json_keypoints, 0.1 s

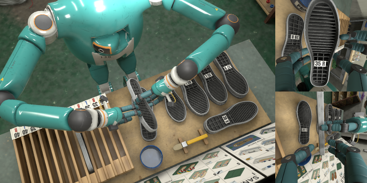R 475 -42 239, 1 71 -70, 0 70 71, 36, tips 0 -27 145, 12 26 146, -12 26 147. L 428 17 198, -2 -70 -71, 0 -71 70, 59, tips 0 38 145, 12 -39 146, -12 -36 146. Base. Camera 727 -110 1118, -35 13 -93, 38 92 -2
{"right": {"points": [474.2, -127.2, 323.1, 475.2, -61.5, 218.9, 475.1, -22.3, 258.5], "thumb": [0.0, -27.0, 145.4], "index": [11.5, 25.6, 146.2], "middle": [-11.5, 26.1, 146.7]}, "left": {"points": [430.2, 101.8, 283.5, 427.9, -10.5, 225.8, 428.3, 45.4, 170.5], "thumb": [0.0, 38.5, 145.1], "index": [11.5, -38.7, 146.4], "middle": [-11.5, -35.9, 146.5]}, "base": [0.0, 0.0, 0.000]}

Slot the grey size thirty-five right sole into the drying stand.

{"right": {"points": [473.6, -124.2, 319.4, 474.2, -55.1, 218.6, 474.3, -22.5, 251.6], "thumb": [0.0, -22.5, 145.0], "index": [11.5, 22.1, 146.2], "middle": [-11.5, 22.2, 146.2]}, "left": {"points": [430.2, 101.7, 284.5, 428.0, -5.4, 221.7, 428.3, 40.2, 176.6], "thumb": [0.0, 13.7, 139.4], "index": [11.5, -17.6, 142.4], "middle": [-11.5, -16.7, 142.5]}}
